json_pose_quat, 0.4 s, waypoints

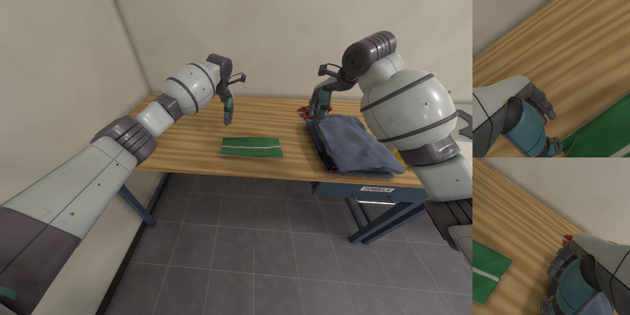R 829 -264 996, -9 0 -100, 100 0 -9, 39, tips 21 28 153, 30 88 155, 6 88 155. L 936 113 888, -43 0 -90, -90 0 43, 35, tips 22 -31 153, 30 -86 154, 6 -86 154. Base. Head 5 45. Camera 236 7 1326, 70 6 -71, 9 -100 0
{"right": {"position": [0.829, -0.264, 0.996], "rotation": [0.033, -0.705, -0.708, 0.031], "gripper": 0.039, "thumb": [0.021, 0.028, 0.153], "index": [0.030, 0.088, 0.155], "middle": [0.006, 0.088, 0.155]}, "left": {"position": [0.936, 0.113, 0.888], "rotation": [0.157, 0.690, -0.690, -0.153], "gripper": 0.035, "thumb": [0.022, -0.031, 0.153], "index": [0.030, -0.086, 0.154], "middle": [0.006, -0.086, 0.154]}, "base": [0.000, 0.000, 0.000], "head": [0.087, 0.785]}

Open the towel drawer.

{"right": {"position": [0.730, -0.393, 0.993], "rotation": [-0.049, -0.723, -0.687, -0.044], "thumb": [0.022, 0.028, 0.153], "middle": [0.006, 0.089, 0.154]}, "left": {"gripper": 0.036, "thumb": [0.022, -0.030, 0.154], "index": [0.030, -0.086, 0.155]}}
